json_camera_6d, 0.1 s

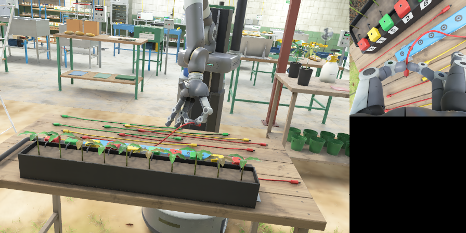R 77 30 1192, -4 99 -14, -76 6 64, 0, tips 0 -15 158, 30 113 167, 0 8 160, -30 113 167. Base. Camera 572, 9 -94 -34
{"arm": {"position": [0.077, 0.030, 1.192], "rotation": [-0.645, -0.133, -0.752, -0.763, 0.058, 0.644], "gripper": 0.000, "thumb": [0.000, -0.015, 0.158], "index": [0.030, 0.113, 0.167], "middle": [0.000, 0.008, 0.160], "ring": [-0.030, 0.113, 0.167]}, "base": [0.000, 0.000, 0.000]}

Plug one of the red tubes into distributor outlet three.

{"arm": {"position": [0.057, 0.027, 1.181], "rotation": [-0.590, -0.290, -0.753, -0.792, 0.024, 0.611], "gripper": 0.000, "thumb": [0.000, -0.012, 0.156], "index": [0.030, 0.116, 0.164], "middle": [0.000, 0.002, 0.157], "ring": [-0.030, 0.116, 0.164]}, "base": [0.000, 0.000, 0.000]}
